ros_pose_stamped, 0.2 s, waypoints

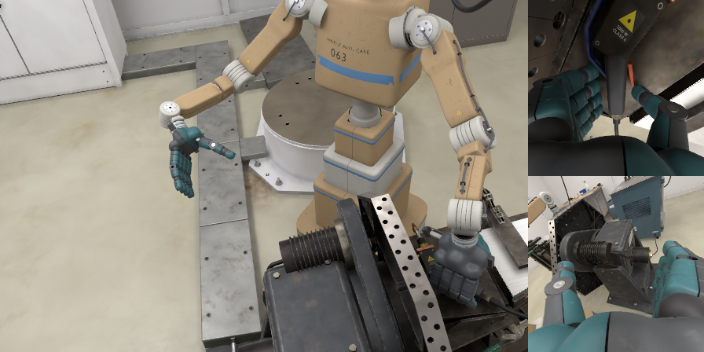R 679 -197 948, 33 90 -29, 83 -42 -37, 156, tips 0 -96 181, 43 93 184, 14 93 184, -14 93 184, -43 93 184. L 555 622 843, -4 15 -99, -99 10 5, 58, tips 0 44 180, 43 -40 183, 14 -40 183, -14 -40 183, -43 -40 183. Camera 1391 771 2017, -51 -51 -69, -62 78 -11
right_pose: {position: {x: 0.6794, y: -0.1970, z: 0.9480}, orientation: {x: -0.735, y: -0.321, z: -0.412, w: 0.433}}
right_gripper: {position: 0.1564}
right_thumb: {thumb_x: 0.0000, thumb_y: -0.0958, thumb_z: 0.1806}
right_index: {index_x: 0.0427, index_y: 0.0929, index_z: 0.1837}
right_middle: {middle_x: 0.0142, middle_y: 0.0929, middle_z: 0.1837}
right_ring: {ring_x: -0.0142, ring_y: 0.0929, ring_z: 0.1837}
right_little: {little_x: -0.0427, little_y: 0.0929, little_z: 0.1837}
left_pose: {position: {x: 0.5548, y: 0.6224, z: 0.8431}, orientation: {x: -0.668, y: 0.740, z: 0.067, w: 0.036}}
left_gripper: {position: 0.0578}
left_thumb: {thumb_x: 0.0000, thumb_y: 0.0436, thumb_z: 0.1803}
left_index: {index_x: 0.0427, index_y: -0.0400, index_z: 0.1831}
left_middle: {middle_x: 0.0142, middle_y: -0.0400, middle_z: 0.1831}
left_ring: {ring_x: -0.0142, ring_y: -0.0400, ring_z: 0.1831}
left_little: {little_x: -0.0427, little_y: -0.0400, little_z: 0.1831}

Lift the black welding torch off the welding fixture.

right_pose: {position: {x: 0.6799, y: -0.1970, z: 0.9479}, orientation: {x: -0.735, y: -0.321, z: -0.413, w: 0.433}}
left_pose: {position: {x: 0.5548, y: 0.6224, z: 0.8433}, orientation: {x: -0.667, y: 0.742, z: 0.063, w: 0.036}}
left_gripper: {position: 0.0529}
left_thumb: {thumb_x: 0.0000, thumb_y: 0.0396, thumb_z: 0.1803}
left_index: {index_x: 0.0427, index_y: -0.0371, index_z: 0.1831}
left_middle: {middle_x: 0.0142, middle_y: -0.0371, middle_z: 0.1831}
left_ring: {ring_x: -0.0142, ring_y: -0.0371, ring_z: 0.1831}
left_little: {little_x: -0.0427, little_y: -0.0371, little_z: 0.1831}
